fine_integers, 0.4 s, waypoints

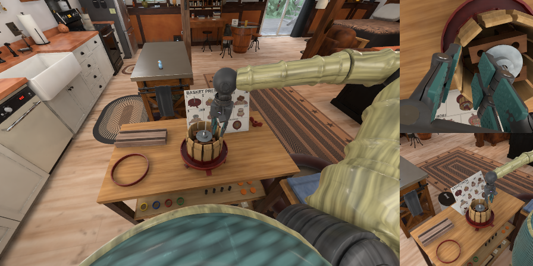R 529 -261 251, 1 0 -100, 65 76 1, 27. Base. Camera 125 -28 706, 65 -23 -72, -33 -94 0
52923,-26137,25105,10924,29374,67,2708,0,0,0

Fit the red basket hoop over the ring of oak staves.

53615,-15330,24840,11096,29344,2,3235,7,6,4
